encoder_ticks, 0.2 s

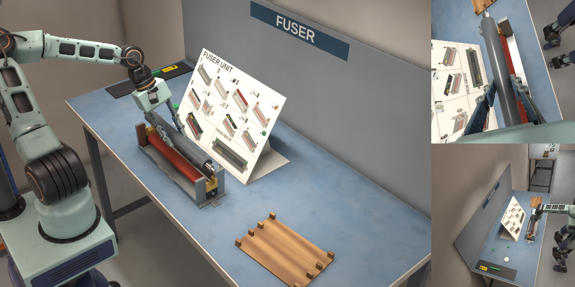R joints -95 58 -83 116 43 53 88, 436 163 137, 24 -34 -91, -97 -1 -26, 38. Torso joints 388. Base. Camera -149 -879 1013, 46 65 -61, 81 -59 -2
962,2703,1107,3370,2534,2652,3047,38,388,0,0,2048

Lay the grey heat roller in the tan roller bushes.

963,2705,1112,3371,2537,2647,3048,30,388,0,0,2048
